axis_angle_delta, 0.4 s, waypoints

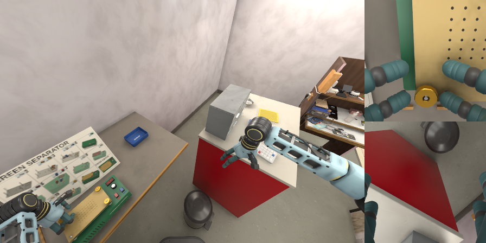R 418 -257 255, 0 0 -100, 0 100 0, 112, tips 19 -66 131, 19 66 131, -19 66 131, -19 -66 131. L 244 509 95, 8 -6 -100, -61 -80 0, 29, tips 19 23 109, 19 -22 109, -19 -23 109, -19 23 109. Base. Head 0 43. Camera 135 0 776, 73 0 -68, 0 -100 0

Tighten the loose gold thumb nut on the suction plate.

right position: 0.0 0.0 0.0; thumb: 0.0 0.0 0.0; index: 0.0 0.0 0.0; middle: 0.0 0.0 0.0; ring: 0.0 0.0 0.0
left position: 0.2 1.9 -0.1; rotation: 0.00 0.00 1.00 60.8; gripper: 2.9; thumb: 0.0 0.0 0.0; index: 0.0 0.1 0.0; middle: 0.0 -0.1 0.0; ring: 0.0 0.0 0.0
